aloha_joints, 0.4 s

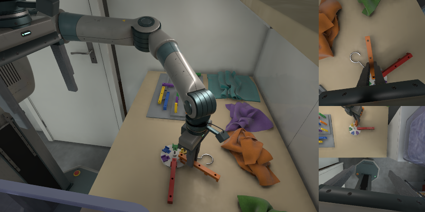R joints 124 25 -96 124 -59 81 -85, 412 -54 358, 0 0 -100, 0 -100 0, 128. L joints 87 17 -109 67 95 -71 29, 729 116 36, 1 0 -100, -34 -94 0, 15. Torso joints 767. Base. Camera 753 -278 592, -27 74 -62, 95 32 -3
[1.527, 0.301, -1.897, 1.162, 1.665, -1.233, 0.508, 0.12, 2.160, 0.435, -1.668, 2.160, -1.038, 1.417, -1.484, 1.00, 0.767, 0.000, 0.000, 0.000]

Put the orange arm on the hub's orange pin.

[1.509, 0.297, -1.899, 1.150, 1.655, -1.221, 0.504, 0.00, 2.160, 0.435, -1.668, 2.160, -1.038, 1.417, -1.484, 1.00, 0.767, 0.000, 0.000, 0.000]
